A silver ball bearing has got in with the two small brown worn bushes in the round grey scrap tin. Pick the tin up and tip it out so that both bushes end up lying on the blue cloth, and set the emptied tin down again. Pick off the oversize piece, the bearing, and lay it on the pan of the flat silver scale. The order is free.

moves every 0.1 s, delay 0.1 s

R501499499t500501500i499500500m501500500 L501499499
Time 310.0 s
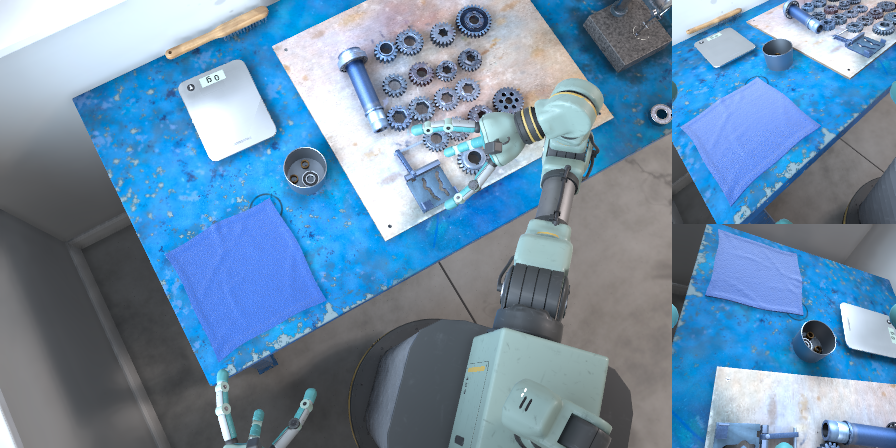C576 R549760346418554482482507598142t500418647i571541647m429541647e622793364 L472762243514544589594466503142t500582647i571459647m429459647e476791150

R499499499t500509500i492496500m508496500
R495499499499500500500t500512500i490494500m510494500
R488499499498501500500t500511500i491494500m509494500
R479499499496501500500t500508499i491495499m509495499
R470500499494502500500t500506500i491495500m509495500
R462501499493502500500t500505500i491495500m509495500
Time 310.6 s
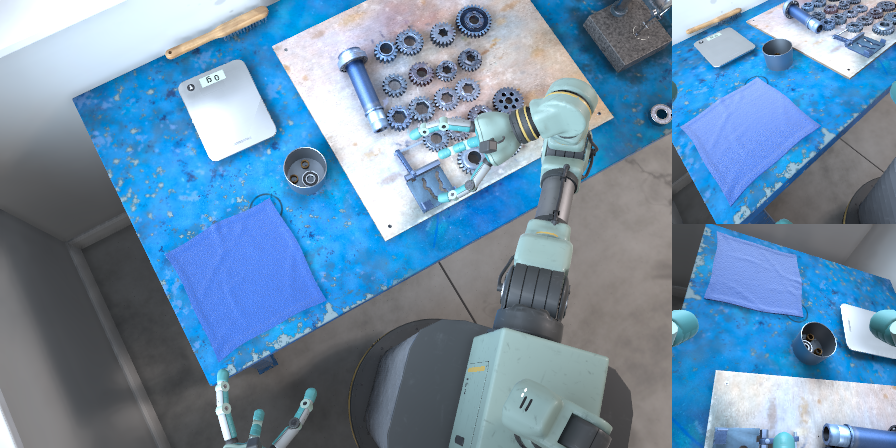C576 R547760346418554481483509598119t500432647i559534647m441534647e621793364 L472762244514544589594466503142t500582647i571459647m429459647e476791150

R457503499492503500500t500506500i490494500m510494500
R454505499492503500500t500507500i490494500m510494500
R456506498492503500500t500508500i490494500m510494500
R461506498493503499500t500508500i490494500m510494500
R469505497t500508500i490494500m510494500
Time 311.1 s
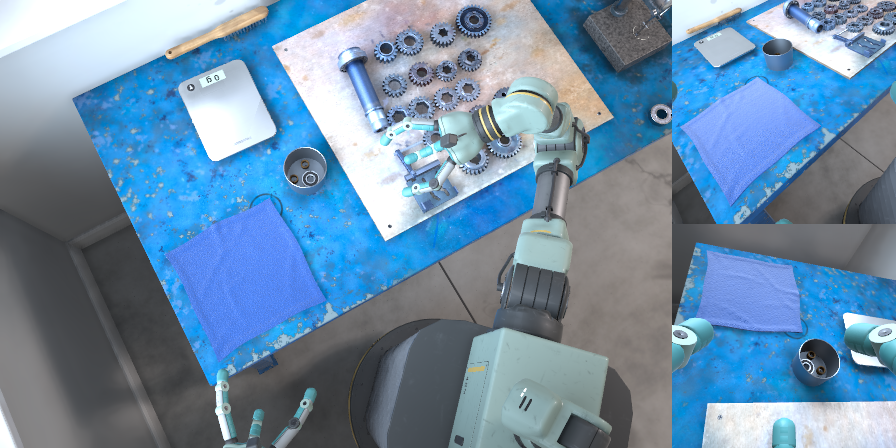C576 R531762346418552478486519597090t500442647i544525647m456525647e616789367 L472762244514544589594466503142t500582647i571459647m429459647e476791150

R478503498496502500500t500508500i490494500m510494500
R487502498t500508500i489494500m511494500
Rt500511500i489494500m511494500
Rt500512500i489494500m511494500
Rt500512500i490494500m510494500
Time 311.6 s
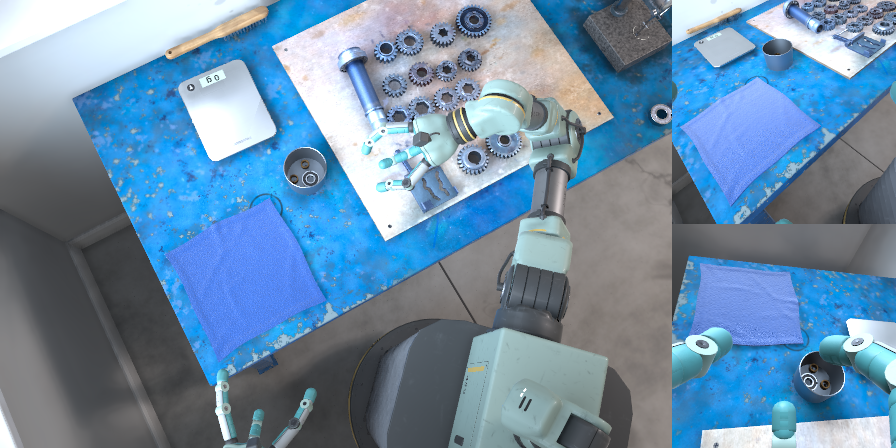C576 R522764346418552477489524596058t500455647i529517647m471517647e614787369 L472762244514544589594466503142t500582647i571459647m429459647e476791150

Rt500512500i495497500m505497500
Rt500513500i496498500m504498500
Rt500504500i497498499m503498499
Rt500509497i486492494m514492494
R501498498t500504500i500500499m500500499
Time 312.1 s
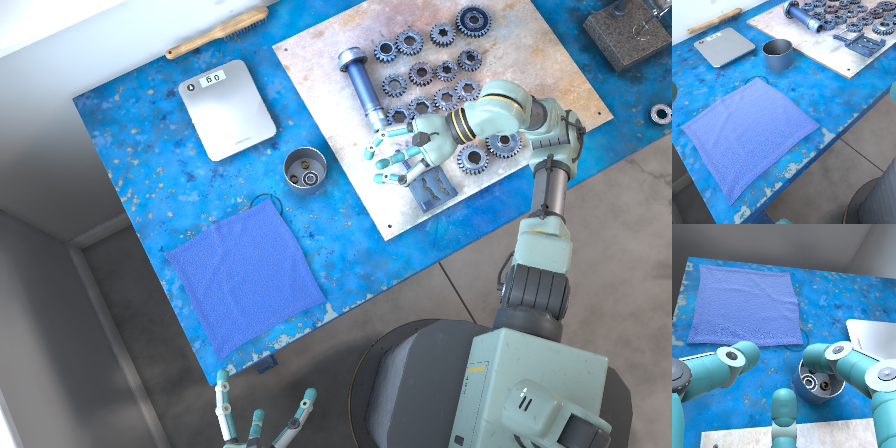C576 R521764346417551477489524596031t500474647i519511647m481511647e614787369 L472762244514544589594466503142t500582647i571459647m429459647e476791150

R502497497t500508497i493496496m507496496
Rt500501501i506504502m494504502
Ri505503502m495503502
Rt500498502
hold
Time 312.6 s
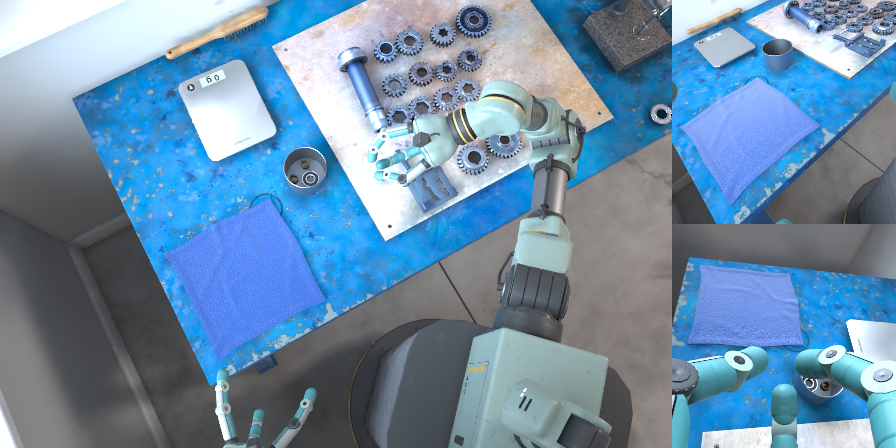C576 R522763345417551477489524596023t500479646i516510645m484510645e614787369 L472762244514544589594466503142t500582647i571459647m429459647e476791150

R501498499
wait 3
R499499498
R496499498499500500500
R493500498
R489500498498501499500e493495504
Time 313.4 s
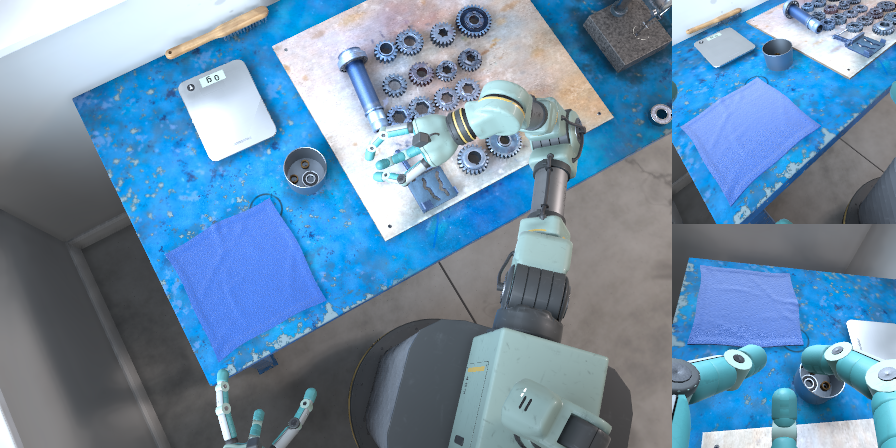C576 R521763345417551477489524596028t500478647i519511646m481511646e614786369 L472762244514544589594466503142t500582647i571459647m429459647e476791150

R486502497497501499500e491495504
R483502497496502499500e489495505
R480503496496502499500e489494505
R478504496495503499500e488493505
R476505495495503499500e487492505
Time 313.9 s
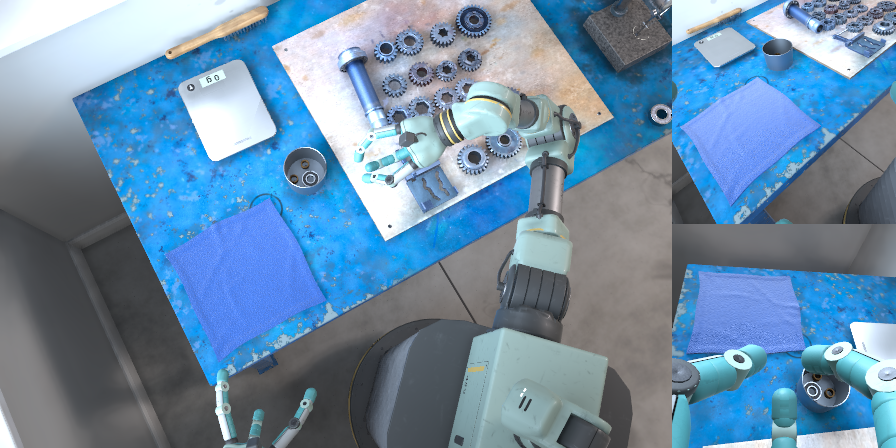C576 R516764345418552476490528595028t500478647i519511646m481511646e611785370 L472762244514544589594466503142t500582647i571459647m429459647e476791150

R474506495495503499500e486491505
R473508495495503499500e485489505
R472509495494504498500e486488506
R472511496494505498500e488487506
R472512496494505498500e487486505
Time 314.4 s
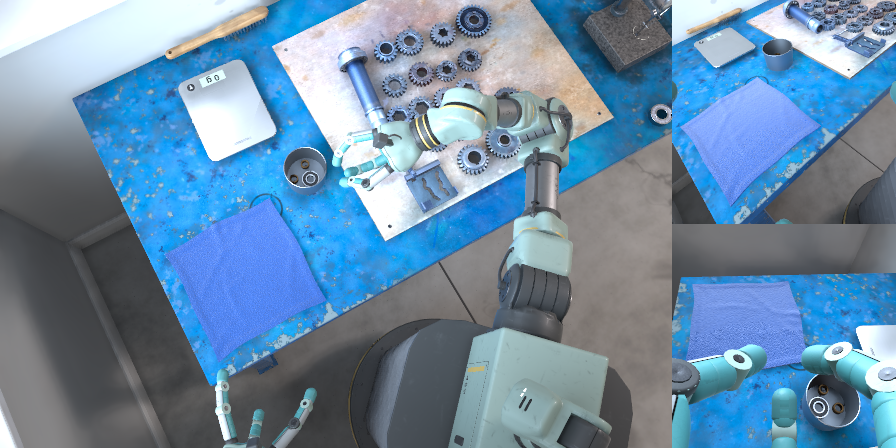C576 R506767344418552476495535594028t500478647i519511646m481511646e606781372 L472762244514544589594466503142t500582647i571459647m429459647e476791150

R473514497494506498500e490485505
R474515498494506498500e488485504
R476517499494507498500e491485504
R478518501494507498500e491485503
R481519503494508498500e495485503
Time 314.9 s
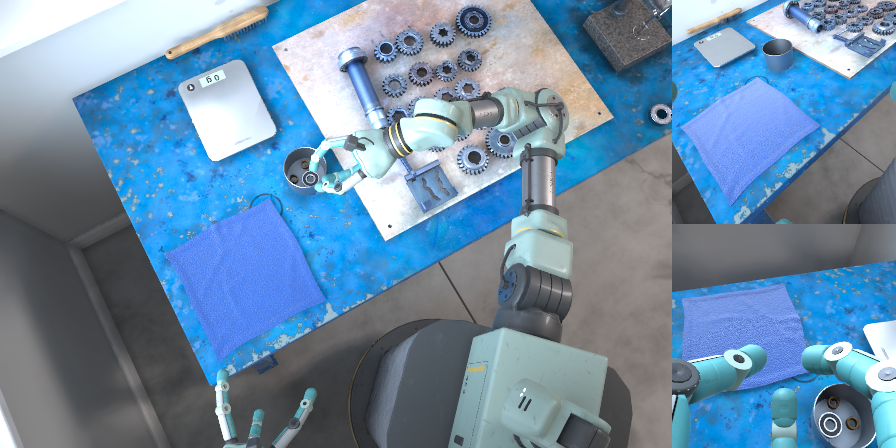C576 R495773343418553478503542591028t500478647i519511646m481511646e602776374 L472762244514544589594466503142t500582647i571459647m429459647e476791150

R483521505495508497500e495485503
R486522506495508497500e498486503
R489522507495508498500e499487502
R491522509495508498500e501489502
R494522510495508498500e501490501
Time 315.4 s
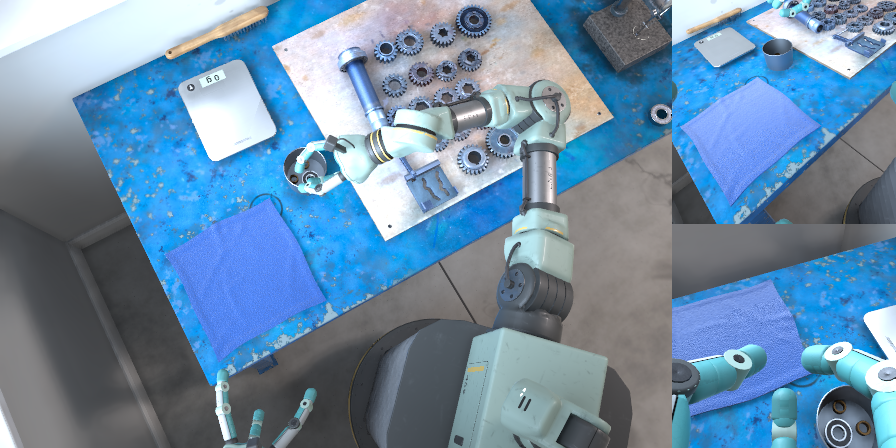C576 R488781345418554482513548586028t500478647i519511646m481511646e601770375 L472762244514544589594466503142t500582647i571459647m429459647e476791150

R496522511495507498500e502492501
R498521511495507498500e501494500
R500520511495507498500e502494501
R501519510495507499500e503495500
R502517510496506499500e503495501
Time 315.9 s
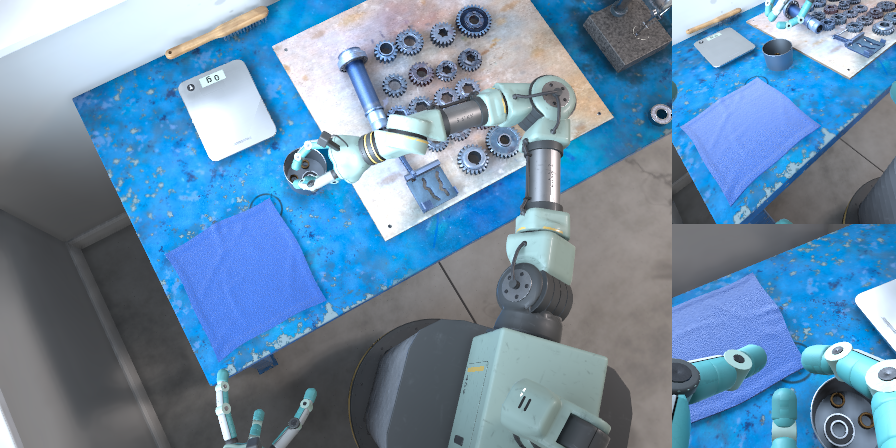C576 R486790349418555486523554581028t500478647i519511646m481511646e602766375 L472762244514544589594466503142t500582647i571459647m429459647e476791150

R503516509496505499500
R504513508497505499500
R504511507497504499500
R504509506498504499500
R503507504
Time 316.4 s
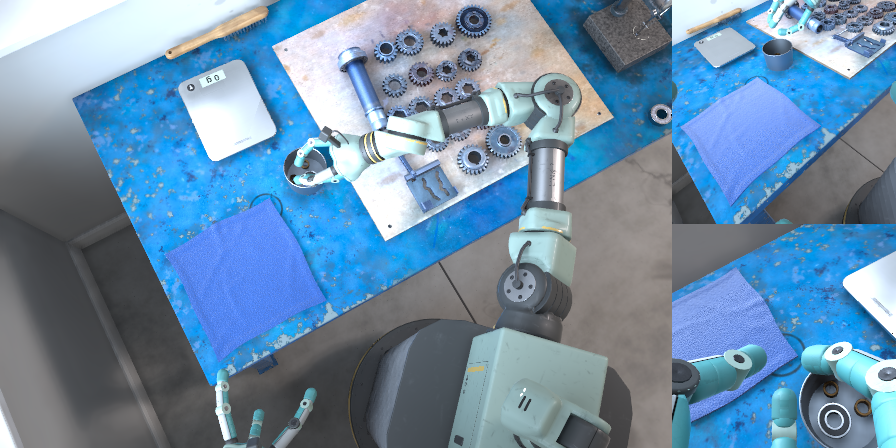C576 R486795353417555489528557577028t500478647i519511646m481511646e604763375 L472762244514544589594466503142t500582647i571459647m429459647e476791150

R503505503499502500500
hold
hold
R501499499
hold
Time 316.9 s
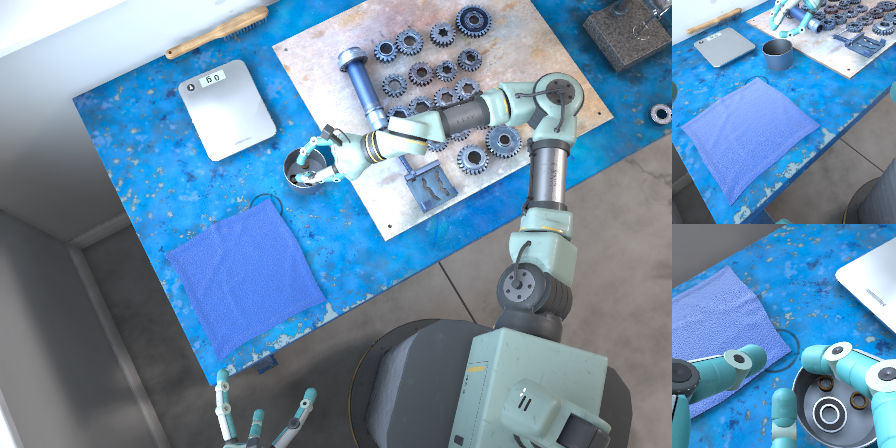C576 R487798355417556491531559575028t500478647i519511646m481511646e605763375 L472762244514544589594466503142t500582647i571459647m429459647e476791150

hold
R501505497t500501499
R502512495t500505498i496497498m504497498
R502526493t500501500i499499500m501499500
R503537491t500503500i496498499m504498499
R502544491t500506498i492496497m508496497
R502546493t500498500i501501501m499501501
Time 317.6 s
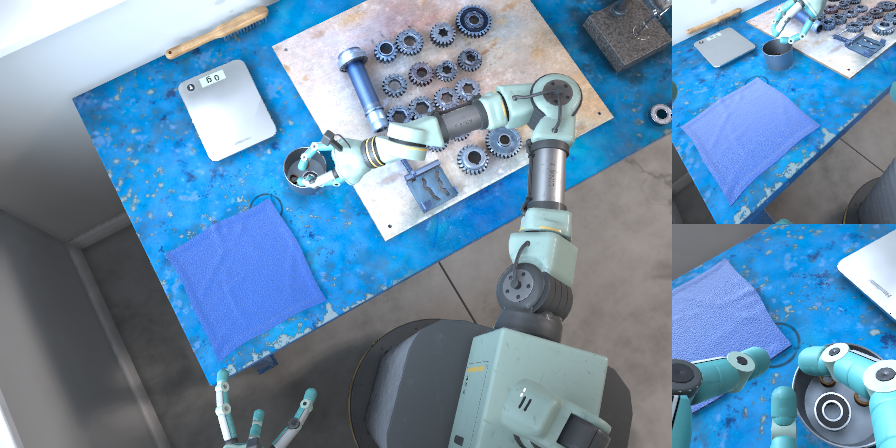C576 R487804354417556491531559575023t500481646i517510646m483510646e604764375 L472762244514544589594466503142t500582647i571459647m429459647e476791150

R502542495t500496501
R502537497
R502527498m497502501
R502518499t500503500i497498500m503498500
R501509499t500505500
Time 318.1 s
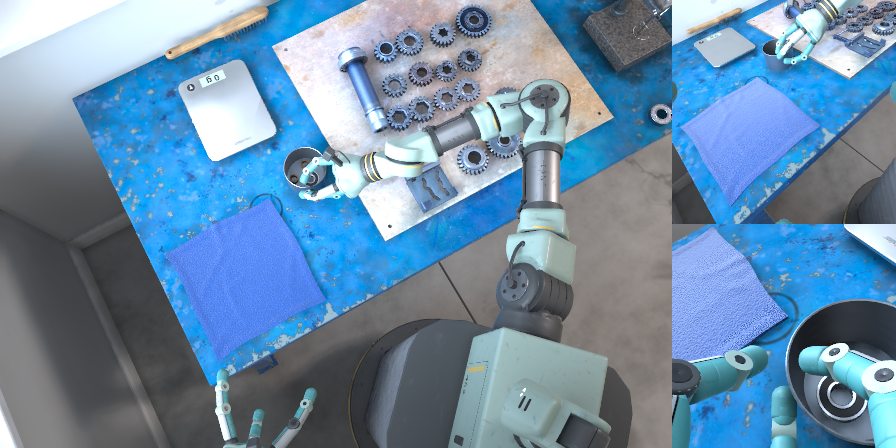C576 R487819352417556491531559575025t500479646i517510646m483510646e602770375 L472762244514544589594466503142t500582647i571459647m429459647e476791150

R501505498i496497500
Rt500504500i496498500m504498500
Rt500505500i496498500m504498500
Ri496498500m504498500
Rt500505500i496497500m504497500
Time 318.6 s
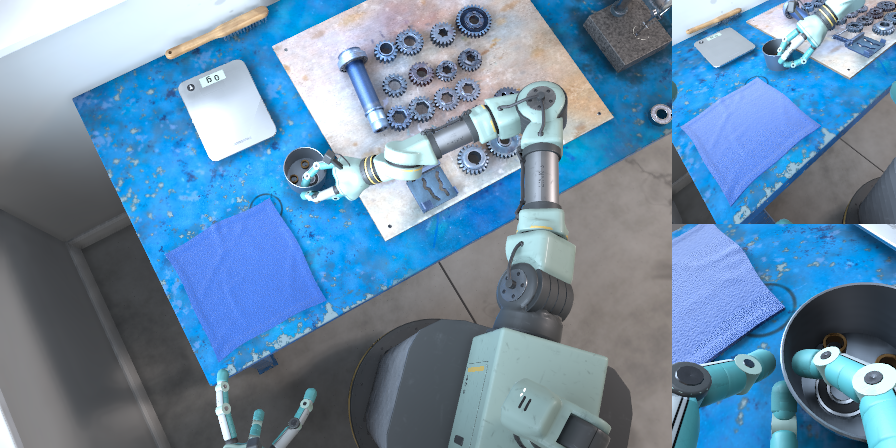C576 R487823352417556491531559575013t500486646i512507647m487508646e602771375 L472762244514544589594466503142t500582647i571459647m429459647e476791150

Rt500505500i501500500m504497500
Rt500505500m504498500
Rt500505500i501501499m505498500
Rt500504500m505498500
Rt500505497i492495496m508496495
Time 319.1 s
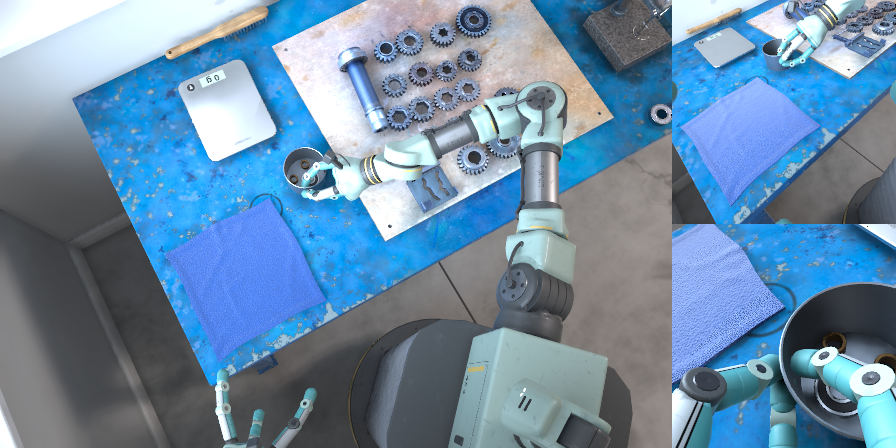C576 R487823352417556491531559575005t500493647i512507647m491505647e602771375 L472762244514544589594466503142t500582647i571459647m429459647e476791150

R501498499t500514492i481489489m519489487
R501494499t500516490i478487487m521488484
R501489499t500517490i478487486m522487483
R501480499t500519487i475485482m526485479
R501473499t500522484i472483477m529483474
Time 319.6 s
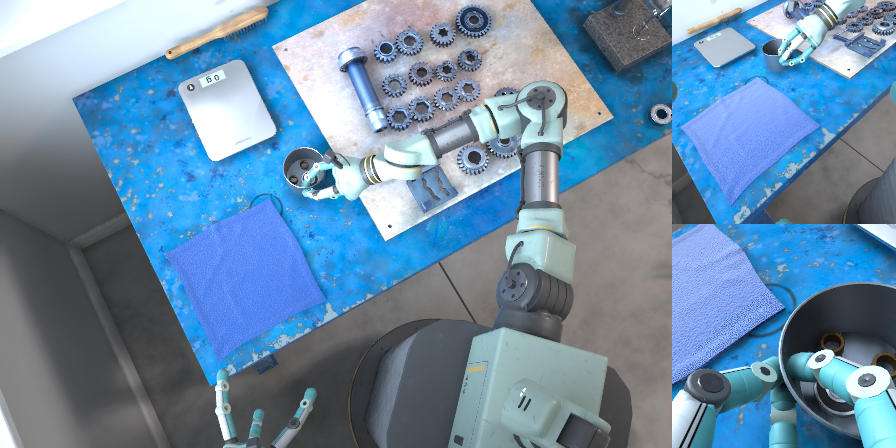C576 R487823352417556491531559575000t500495646i509506646m493504647e602771375 L472762244514544589594466503142t500582647i571459647m429459647e476791150

R501473498t500525482i469481473m533482470
R502477498t500527479i467479468m535481465
R501484499t500529476i465477463m538479460
hold
R501495499
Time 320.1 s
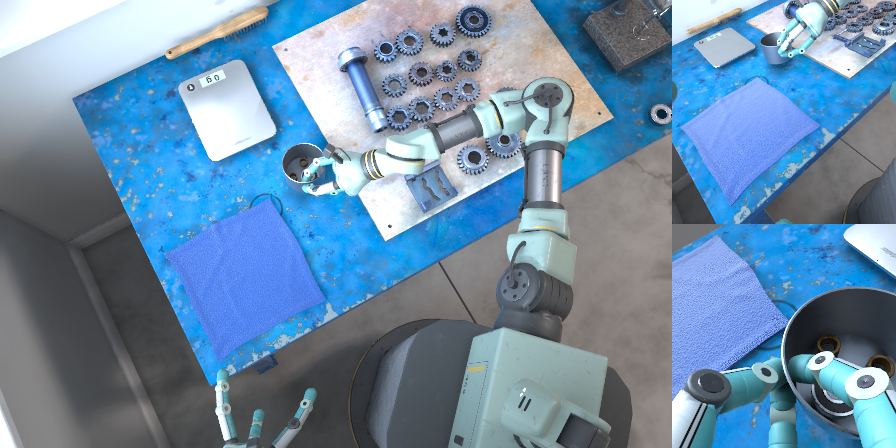C576 R488815352417556491531559575000t500496645i508507646m493503646e603767375 L472762244514544589594466503142t500582647i571459647m429459647e476791150

hold
hold
R500496493498500498500
R497492486495501495500
R493487473490503490500
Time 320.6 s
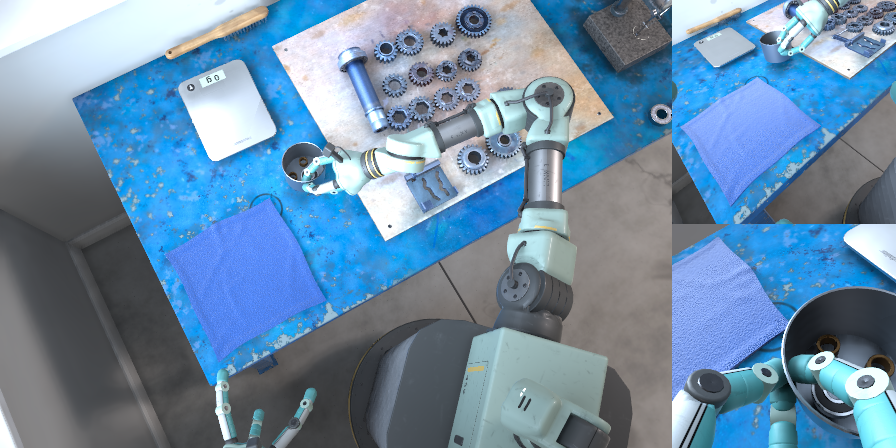C576 R488814352418556490532559574000t500497645i508507646m494503646e603767375 L472762244514544589594466503142t500582647i571459647m429459647e476791150

R489482460485504486500
R485478448480505481500
R482476439476506477500
R480476434473506475500i465477464e422525494
R478477433472506473500e415518489
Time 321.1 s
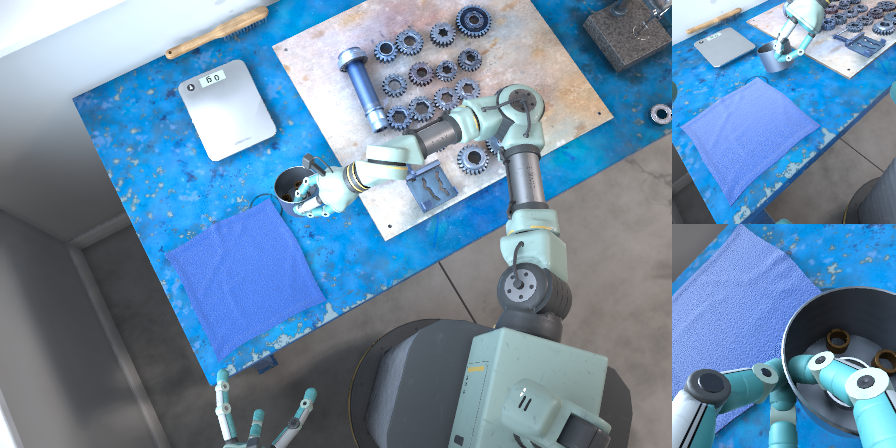C576 R483809338428567482546566560000t500497645i508507646m494503646e591775375 L472762244514544589594466503142t500582647i571459647m429459647e476791150

R476479434471507473500e415512484
R474482436471507473500
R472486439471507473500
R471491441471507473500m537479461
R470496443471507474500
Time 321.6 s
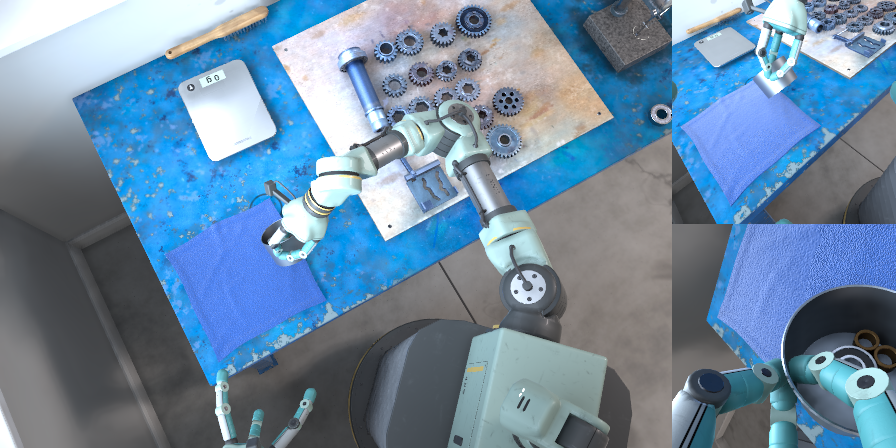C576 R473802312453577457575561526000t500497645i508507646m494503646e561781370 L472762243514544589594466503142t500582647i571459647m429459647e476791150

R469501445471508474500
R469507449471508474500
R469511454471507474500
R471513465471507475500
R473513478472507475500
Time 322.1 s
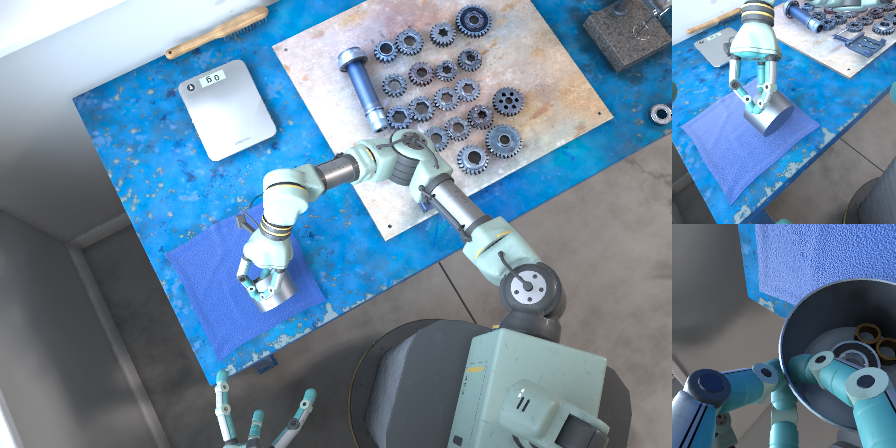C576 R463803293471570435592539502000t500497645i508507646m494504646e539788358 L472762243514544589594466503142t500582647i571459647m429459647e476791150

R478511492474506477500
R482507503475505479500
R486504510478503483500t500528477
R489502513481502485500
R491500512484501488500
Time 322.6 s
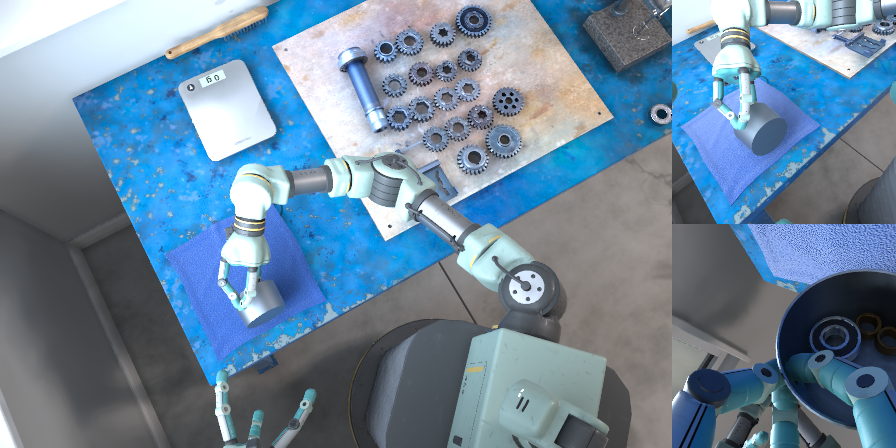C576 R454807289484551415599508487000t500497645i509506646m495504646e531795349 L472762243514544589594466503142t500582647i571459647m429459647e476791150

R493499511486501490500
R494500509488500491500
R495500509489500491500
R495500508489500492500
R496499507489501492500
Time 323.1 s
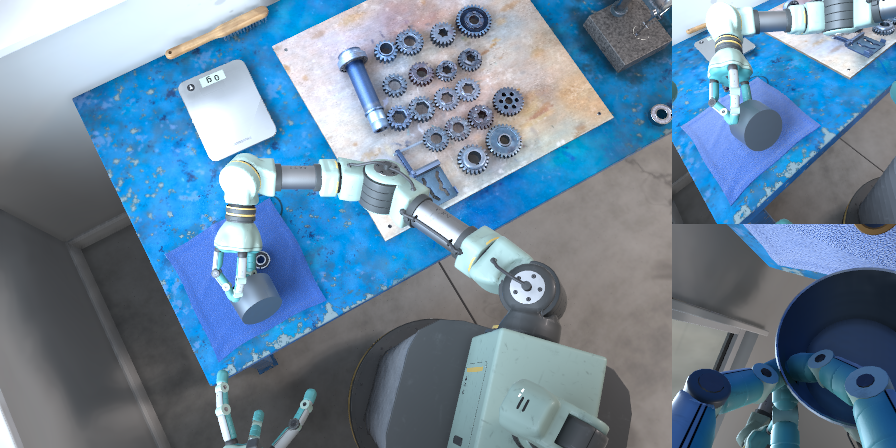C576 R451807293490534407599490486000t500497645i509506646m495504646e527795345 L472762243514544589594466503142t500582647i571459647m429459647e476791150

R497499506489501492500
R498498504489500492500
R499497503490500492500
R499497502490500492500
R500497501490500493500
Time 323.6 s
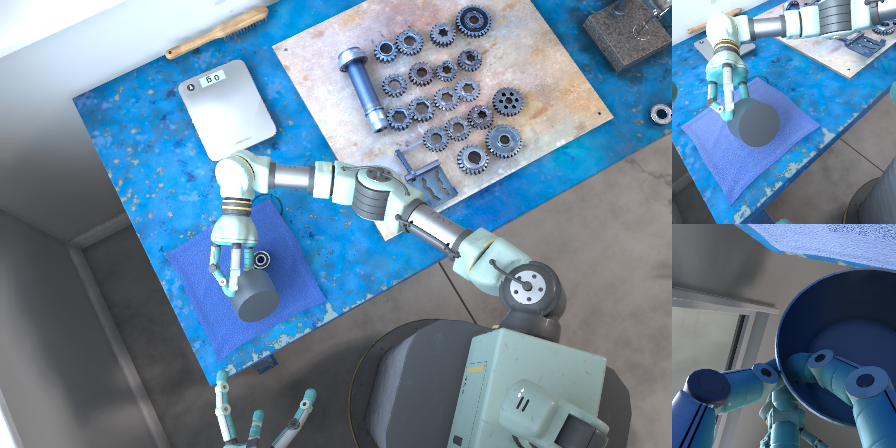C576 R449807295493522403597478488000t500497645i509506646m495504646e524794341 L472762243514544589594466503142t500582647i571459647m429459647e476791150

R501497501491500494500
R501497501493500495500
R502497500
R502497499497500498500
R502497499499500499500
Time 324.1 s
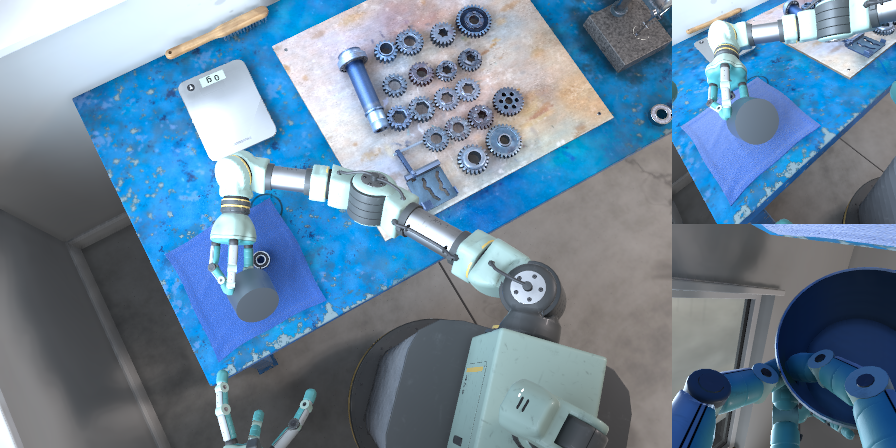C576 R448806296494513401595470491000t500497645i509506646m495504646e521794339 L472762243514544589594466503142t500582647i571459647m429459647e476791150

R502498499
hold
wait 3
R504498499
hold
hold
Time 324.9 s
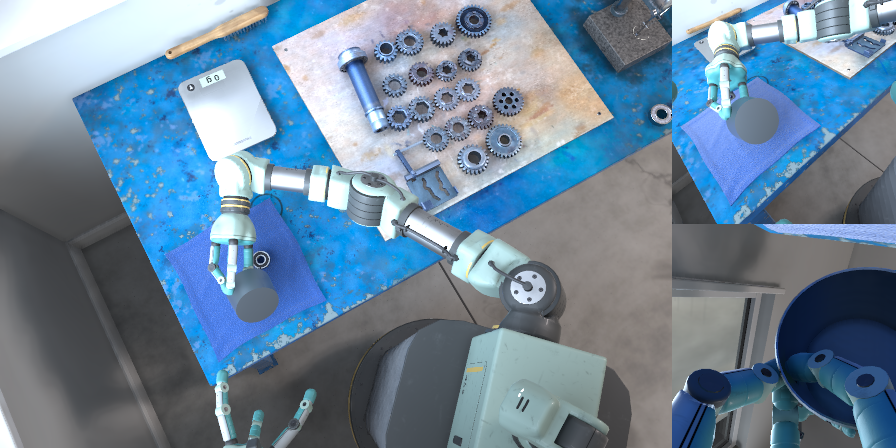C576 R449806296494512401595470491000t500497645i509506646m495504646e521794338 L472762243514544589594466503142t500582647i571459647m429459647e476791150

hold
hold
R503497498502500502500
R504495496505500504500
R507491493511500509500
R509488490517500513500
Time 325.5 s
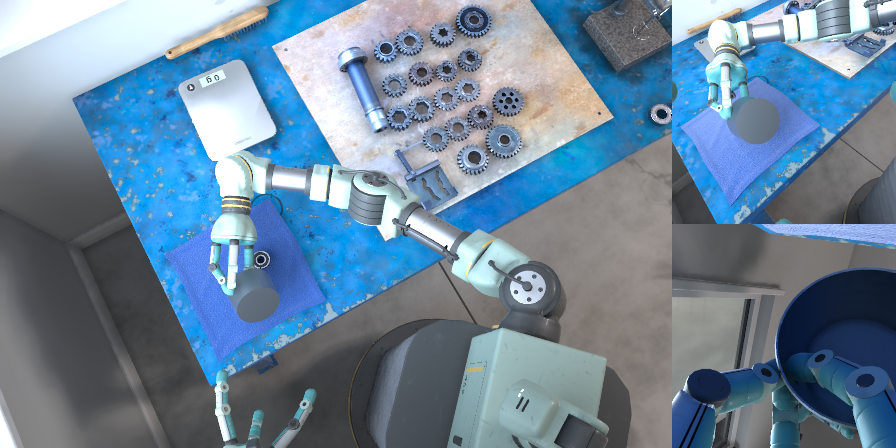C576 R449806295494514401595471490000t500497645i509506646m495504646e522795339 L472762243514544589594466503142t500582647i571459647m429459647e476791150

R512486487524500517500
R514485484528499521500
R516486482530498523500e514490519
R518488481531497524500e513490517
R521490485531497525500
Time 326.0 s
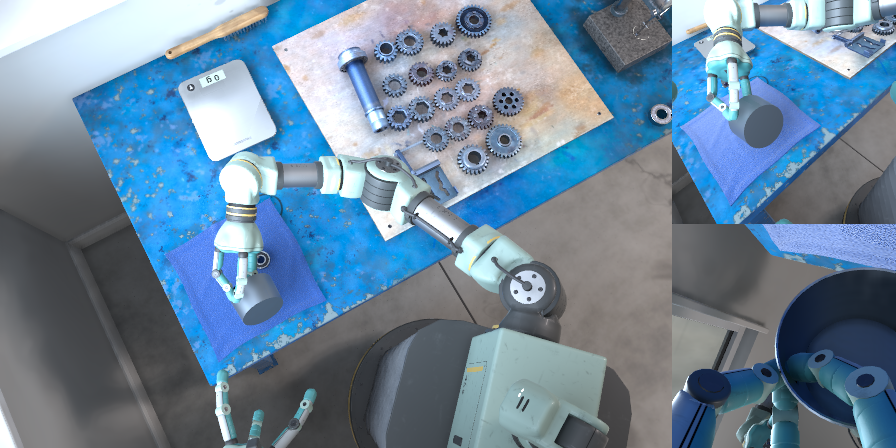C576 R452802291489540409599495486000t500497645i509506646m495504646e528793347 L472762243514544589594466503142t500582647i571459647m429459647e476791150

R524491493532496525500
R528492508531495525500
R531493522531494525500
R534495536531493524500
R535497545531493524500
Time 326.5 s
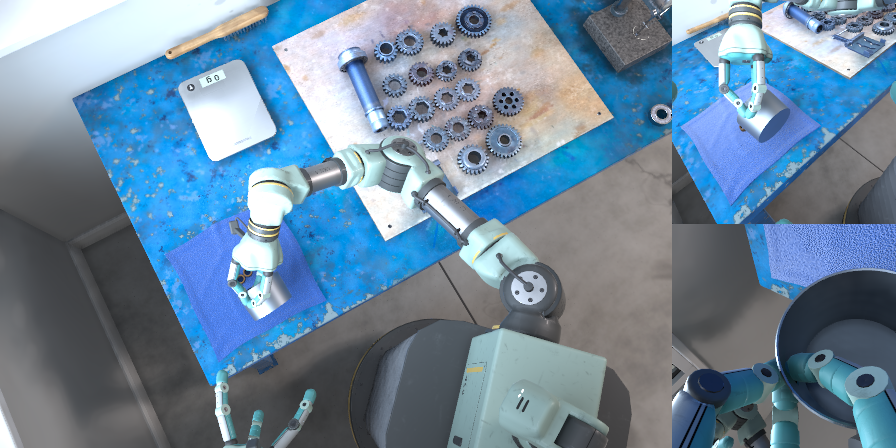C576 R460800290476568430595531497000t500497645i509506646m495504646e536787356 L472762243514544589594466503142t500582647i571459647m429459647e476791150

R536499552531493525500
R536503555531494525500
R535506558531494525500
R533509559531494525500
R531512561531494525500
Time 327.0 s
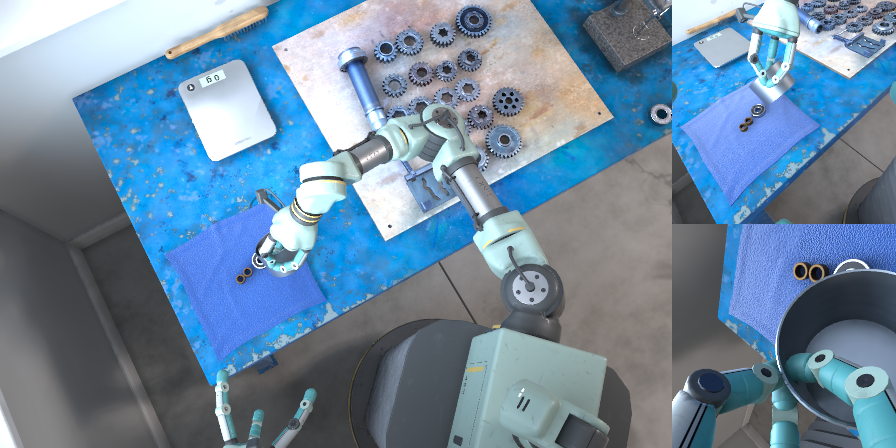C576 R473801310456579458580556522000t500497645i509506646m495504646e555779369 L472762243514544589594466503142t500582647i571459647m429459647e476791150

R530515563531495525500
R528519564530495525500
R526523563529495525500
R523527559526495523500
R520530553524495520500
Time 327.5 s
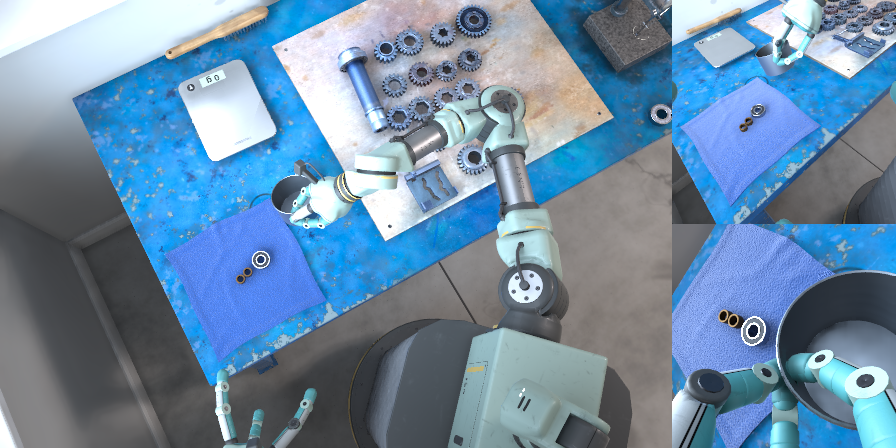C576 R482808335432572485557564551000t500497645i509506646m495504646e585775375 L472762243514544589594466503142t500582647i571459647m429459647e476791150

R515531542519495516500
R511530531515496512500
R508526518509497508500
R505521510
R504515503
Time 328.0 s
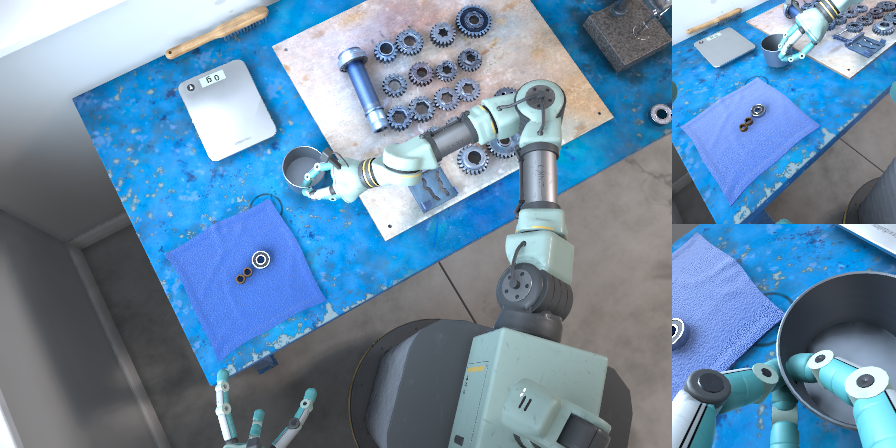C576 R487819351419558497541560569000t500497645i509506646m495504646e601770375 L472762244514544589594466503142t500582647i571459647m429459647e476791150

R502510500501500501500
hold
hold
R501501499
hold
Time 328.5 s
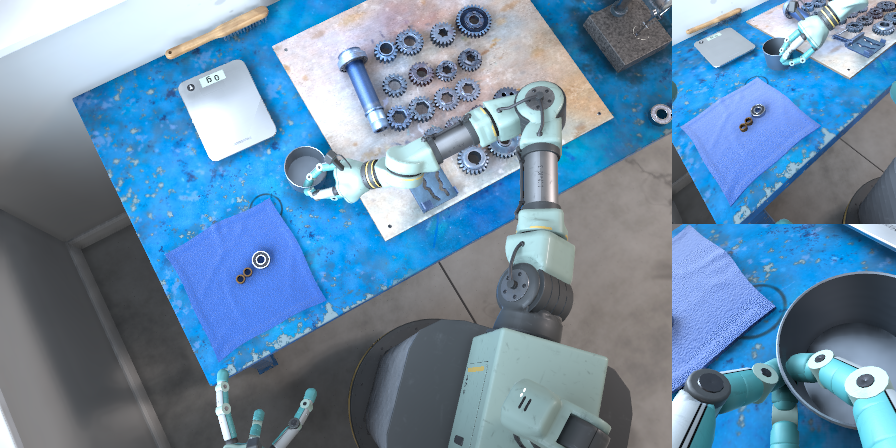C576 R488823352418557498539560570000t500497645i509506646m495504646e601771375 L472762244514544589594466503142t500582647i571459647m429459647e476791150

hold
R501500500500500500500t500516490i479487485m521487484
R501499500t500501500i499500500m501500500
R501495500t500499500i501501500m499501500
R501491499t500498500i502501500m498501500
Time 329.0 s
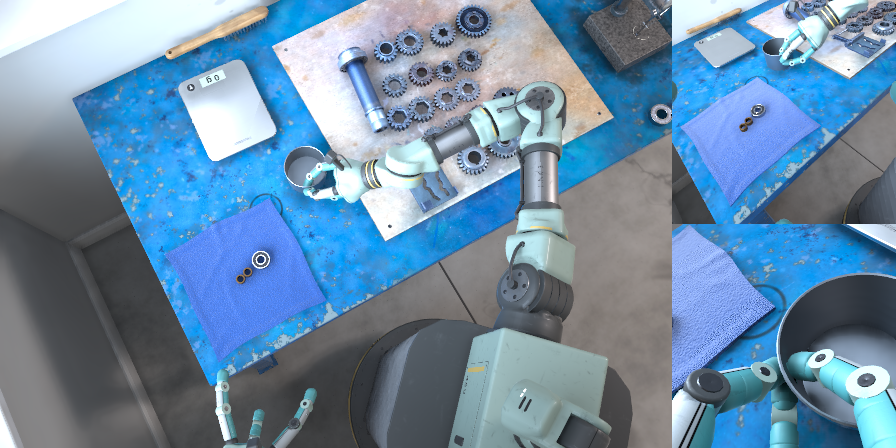C576 R488823353418557498539560570001t500495646i511506647m493504647e601771375 L472762244514544589594466503142t500582647i571459647m429459647e476791150

R500482498t500497499i502501499m498501499
R499474495499499499500t500501499i498499499m502499499
R494468489495498498500t500492500i505503499m494504499
R488467480490497496500t500482501i513507500m486508500
R479473467483495494500t500474501i522512500m479512500
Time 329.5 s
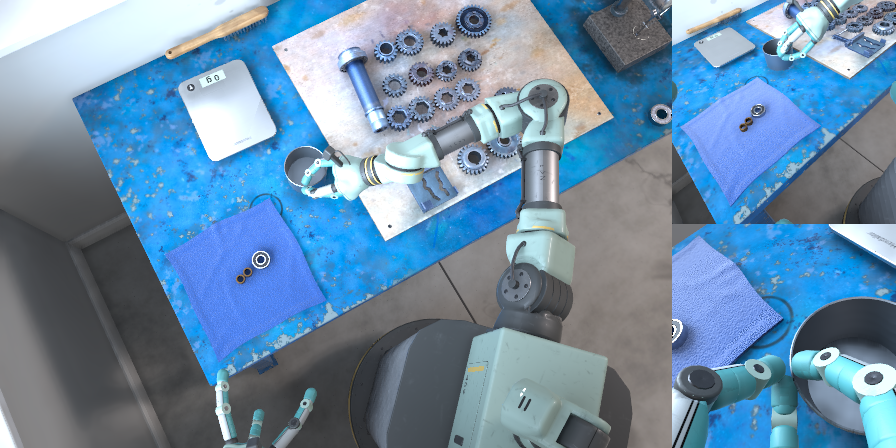C576 R488817352418557497539560570006t500492645i512508646m491506646e602769375 L472762244514544589594466503142t500582647i571459647m429459647e476791150

R472483455477494491500t500478501i518510501m481510501
R466496445472492489500i509505500
R463506440470491488500t500494500m494503500
R464512442471491488500t500498500
R468514448474492490500
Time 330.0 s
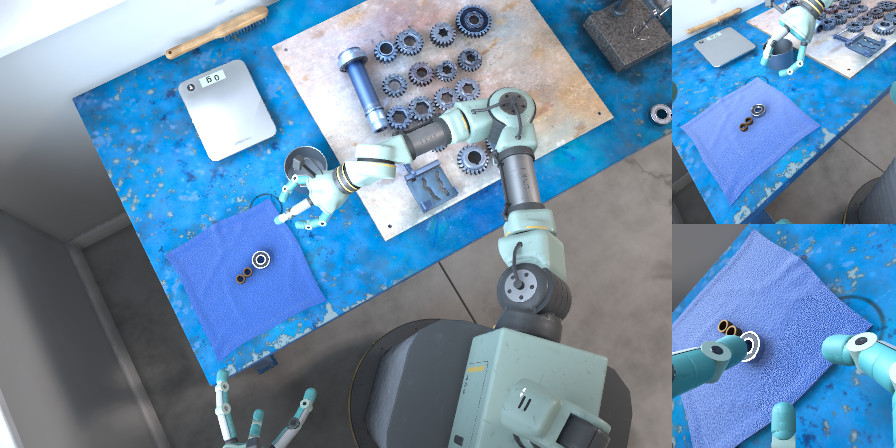C576 R476813334427562471543575551057t500464646i532518646m468518647e588778375 L472762244514544589594466503142t500582647i571459647m429459647e476791150

R476510459480494492500
R483506470485496494500
R491502482e481508494
hold
R499499496
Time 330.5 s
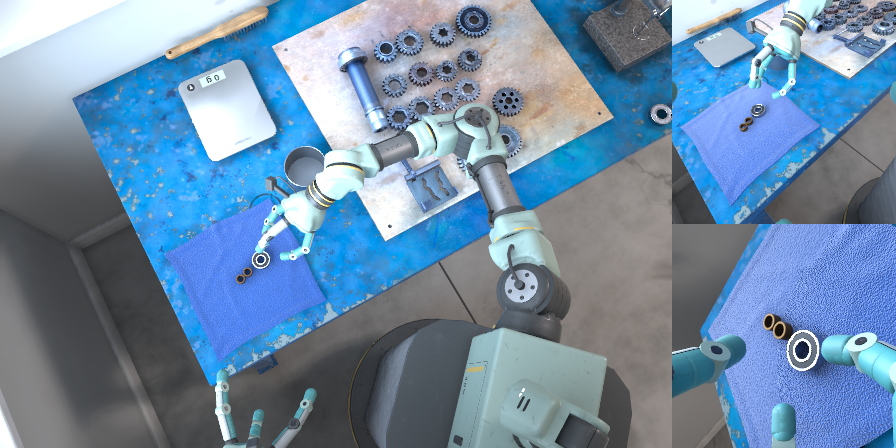C576 R468817320436559452547581536058t500463646i532518646m468518647e573788371 L472762243514544589594466503142t500582647i571459647m429459647e476791150

hold
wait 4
R500499500
R499499500
hold
hold
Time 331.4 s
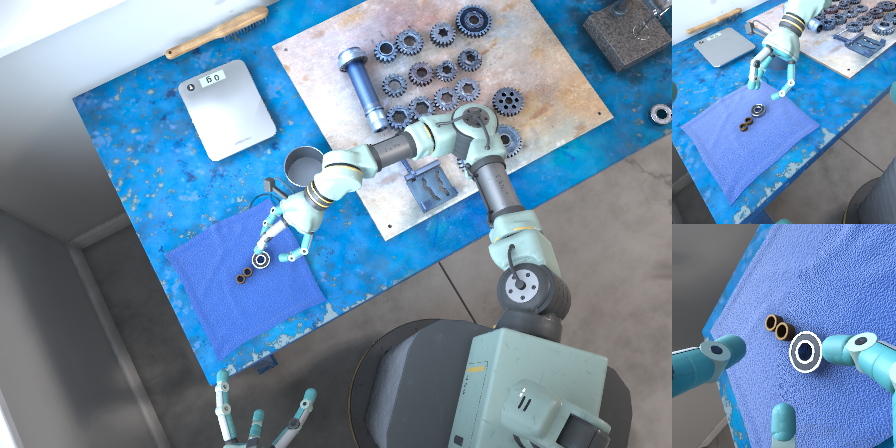C576 R467817320436559451547581536058t500463646i532518646m468518647e572787371 L472762243514544589594466503142t500582647i571459647m429459647e476791150

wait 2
R496503495
R490508491
R483514485
R479519482
R482521485
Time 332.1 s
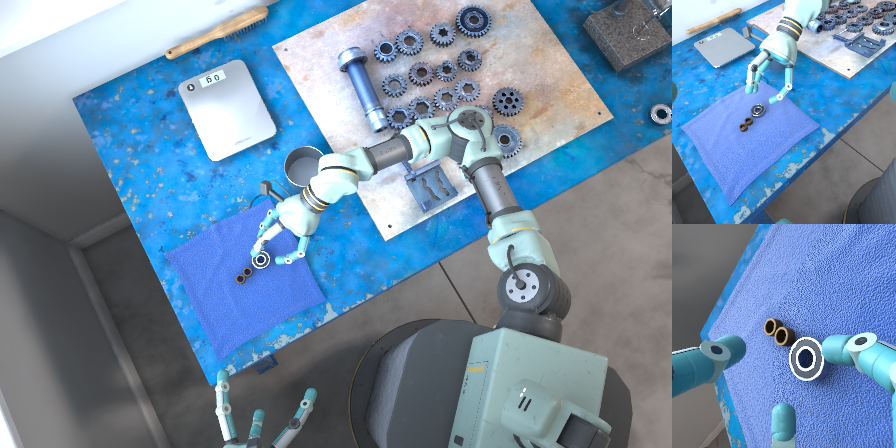C576 R465819318436559451547581535058t500463646i532518646m468518647e569789370 L472762244514544589594466503142t500582647i571459647m429459647e476791150

R488520489
R495515494
R499510497t500504500i497498500m504498500
Rt500505500
R501503499i496498500m505498500
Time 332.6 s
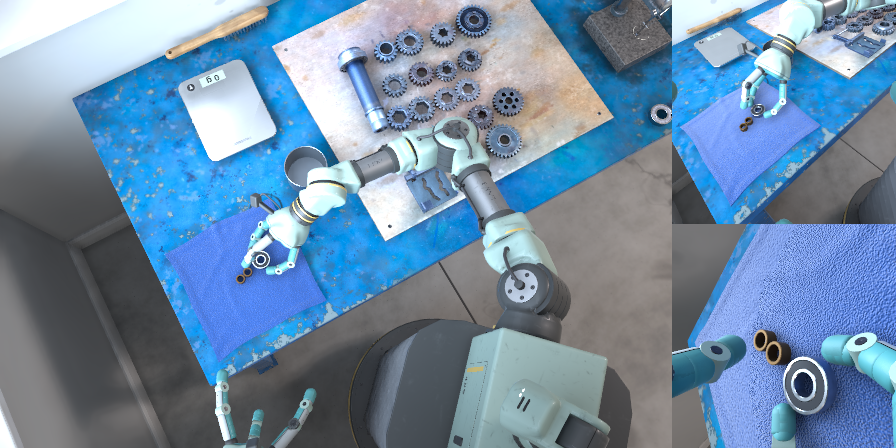C576 R460826314436559451547581536056t500464646i531518646m468518647e564794367 L472762243514544589594466503142t500582647i571459647m429459647e476791150

Rt500505500i497498500m504498500
Rt500505500i497498500m505497500
Ri497498500
Rt500501500i499500500m501500500
Rt500505498i492496498m508496497
